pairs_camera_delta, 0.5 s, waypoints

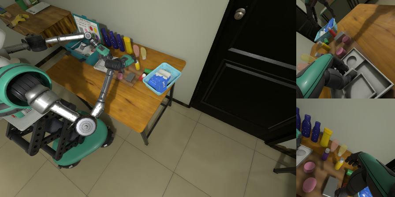R -141 -220 921, 2 26 97, 48 -85 21, 85, tips 15 -4 124, 21 97 125, 4 97 125, -12 97 122, -27 94 107. L -334 -298 1108, 6 51 86, -85 -42 32, 2, tips 17 -38 124, 22 -56 126, 5 -54 125, -12 -51 122, -28 -52 109. Base. Camera 1528, -7 -51 -86

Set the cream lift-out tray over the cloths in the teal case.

R: position x=+0 y=+0 z=+0 grip=-1 thumb thumb_x=+0 thumb_y=+0 thumb_z=+0 index index_x=+0 index_y=+0 index_z=+0 middle middle_x=+0 middle_y=+0 middle_z=+0 ring ring_x=+0 ring_y=+0 ring_z=+0 little little_x=-1 little_y=+3 little_z=-2 | L: position x=-6 y=-24 z=-36 grip=-2 thumb thumb_x=+1 thumb_y=-25 thumb_z=-11 index index_x=-3 index_y=+16 index_z=-7 middle middle_x=+0 middle_y=+6 middle_z=-3 ring ring_x=+1 ring_y=+4 ring_z=-1 little little_x=+0 little_y=+0 little_z=+0 | base forward=+0 left=+0 turn_left=+0.0
